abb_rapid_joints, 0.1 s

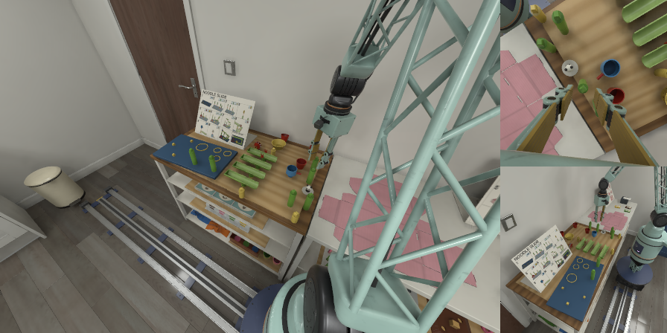R joints 34 19 126 2 35 -127, 500 -307 162, 1 2 -100, 100 3 1, 50. Torso joints 31. Base. Head -20 43. Camera 57 181 666, 69 -25 -68, -34 -94 0
MoveAbsJ [33.7,18.9,125.9,1.9,35.1,-127.2], vmax, fine, tool0;
g_MoveTo 49.6;
Set_torso [31.0];
Set_base [0.0,0.0,0.0];
Set_head [-19.9,43.1];

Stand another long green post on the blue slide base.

MoveAbsJ [33.4,19.5,126.2,0.1,34.1,-125.4], vmax, fine, tool0;
Set_base [0.2,0.1,0.0];
